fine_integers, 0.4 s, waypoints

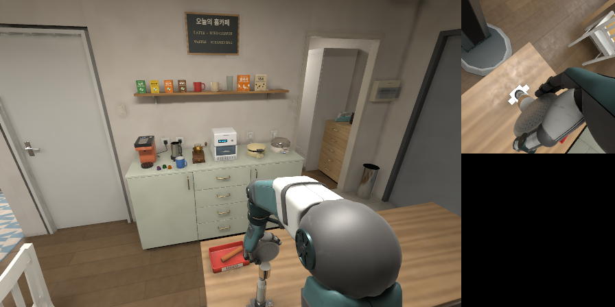R 478 -80 296, 6 -60 -80, -7 79 -60, 79, tips 15 -1 124, 21 89 126, 4 97 125. Base. Camera 29 152 856, 90 -21 -39, -23 -97 0
47771,-8001,29587,-1332,29435,-9866,7895,1501,-75,12410,2079,8932,12581,389,9709,12544,0,0,0

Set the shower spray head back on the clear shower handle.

47585,-7623,28776,-2012,29357,-9799,6395,1485,384,12484,2076,8964,12579,430,8947,12576,-8,0,4
